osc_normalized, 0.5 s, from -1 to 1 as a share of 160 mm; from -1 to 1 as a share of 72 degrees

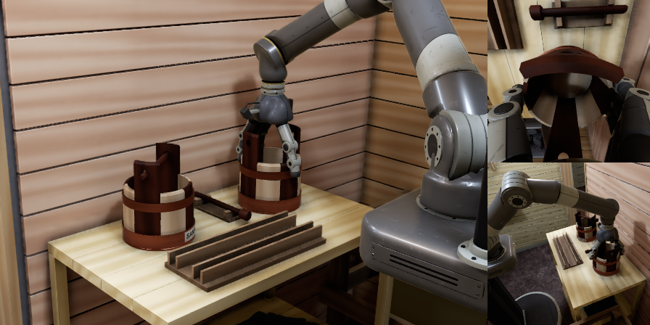R 663 -203 118, 0 -1 -100, 99 -13 0, 152, tips 0 -92 175, 30 81 180, 0 87 178, -30 81 179. Base. Camera -373 1008 630, 65 -69 -31, -73 -69 2

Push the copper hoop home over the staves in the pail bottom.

[0.000, -0.006, -0.079, 0.000, 0.000, 0.000, -0.84, 0.000, 0.013, 0.001, 0.000, 0.000, 0.000, 0.000, 0.012, -0.002, 0.000, 0.000, 0.000, 0.000, 0.000, 0.000]
